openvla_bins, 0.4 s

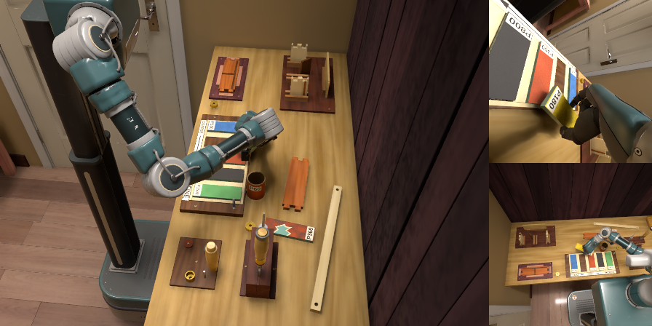R 30 -78 1459, 30 30 90, -79 -44 42, 27, tips 14 18 124, 15 75 125, 6 45 63, -10 42 56, -22 42 51. Base. Camera 1094, 0 -68 -74

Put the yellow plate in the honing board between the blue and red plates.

107 122 133 127 169 171 30 128 128 128 128 128 128 128 128 128 128 128 128 128 128 128 128 128 128
